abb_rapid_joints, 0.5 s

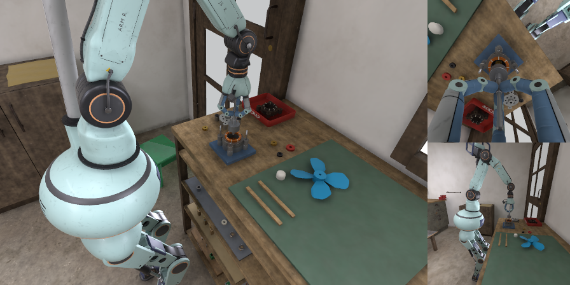R joints 5 12 124 1 36 -109, 371 -32 162, 0 0 -100, -24 97 0, 4, tips 0 -10 132, 10 5 132, -8 5 132. Torso joints 282. Base. Camera -101 -642 666, 42 65 -63, 85 -53 1
MoveAbsJ [4.8,11.8,124.2,0.9,36.5,-109.5], vmax, fine, tool0;
g_MoveTo 4.3;
Set_thumb [0.0,-10.0,131.7];
Set_index [9.6,4.8,132.2];
Set_middle [-8.4,4.9,132.4];
Set_torso [282.2];
Set_base [0.0,0.0,0.0];

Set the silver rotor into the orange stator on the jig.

MoveAbsJ [4.6,14.5,125.0,0.6,33.0,-109.2], vmax, fine, tool0;
g_MoveTo 0.0;
Set_thumb [0.0,-0.1,124.7];
Set_index [-5.4,-3.0,120.0];
Set_middle [6.5,-4.1,119.3];
